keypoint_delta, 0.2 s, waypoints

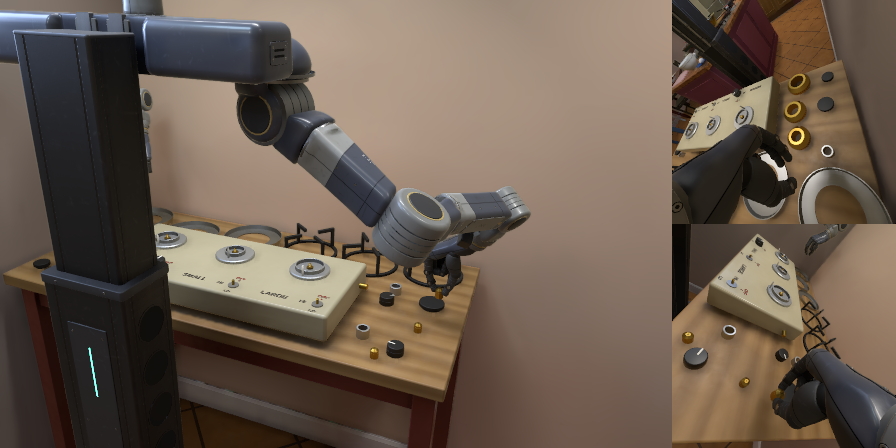R 241 541 996, 1 100 0, -75 1 66, 3, tips 15 34 124, 16 60 125, 7 44 68, -10 40 60, -21 40 54. L -575 478 1481, -2 99 17, -16 -17 97, 21, tips 15 -29 124, 23 -65 125, 6 -65 126, -10 -40 66, -21 -39 60. Base. Camera 637, 1 37 93, 100 -3 0

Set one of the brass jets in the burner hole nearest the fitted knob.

R455482517497501502501501493t501513495i502486495m500500497r500500498l500500498 L500501500499498505500500496t500500500i500500501m500500500r500500500l500500500 B500500500
